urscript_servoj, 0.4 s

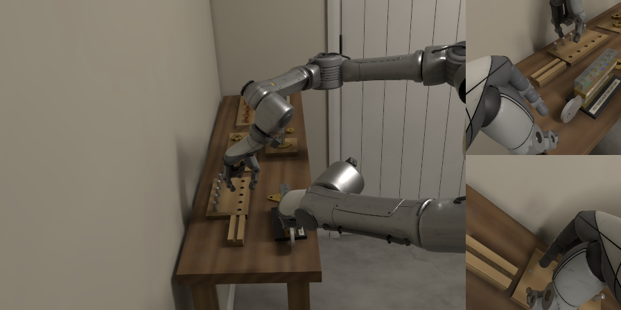R joints 79 36 -62 81 -127 77 -121, 720 -25 111, -1 -1 -100, 100 3 -1, 20, tips 14 25 134, 16 76 136, 7 47 80, -11 43 71. L joints 75 82 -83 110 -75 31 -159, 558 189 136, -16 -38 -91, -92 39 0, 12, tips 15 -31 134, 16 -71 136, 7 -47 80, -11 -44 71. Torso joints 699. Base. Camera 579 1118 810, 12 -88 -46, -99 -8 -10
servoj([1.3714, 0.6204, -1.0810, 1.4068, -2.2199, 1.3521, -2.1198]) # right
rq_move(205) # right
set_thumb([0.014, 0.025, 0.134]) # right
set_index([0.016, 0.076, 0.136]) # right
set_middle([0.007, 0.047, 0.080]) # right
set_ring([-0.011, 0.043, 0.071]) # right
servoj([1.3061, 1.4227, -1.4504, 1.9177, -1.3101, 0.5397, -2.7737]) # left
rq_move(226) # left
set_thumb([0.015, -0.031, 0.134]) # left
set_index([0.016, -0.071, 0.136]) # left
set_middle([0.007, -0.047, 0.080]) # left
set_ring([-0.011, -0.044, 0.071]) # left
set_torso([0.699])
set_base([0.000, 0.000, 0.0000])

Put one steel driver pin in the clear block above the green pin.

servoj([1.3594, 0.5410, -1.0763, 1.0755, -2.2191, 1.1790, -2.3053]) # right
servoj([1.3067, 1.4237, -1.4495, 1.9184, -1.3084, 0.5407, -2.7741]) # left
set_thumb([0.015, -0.030, 0.134]) # left
set_index([0.016, -0.070, 0.135]) # left
set_ring([-0.011, -0.044, 0.070]) # left
set_base([0.000, 0.000, -0.0003])
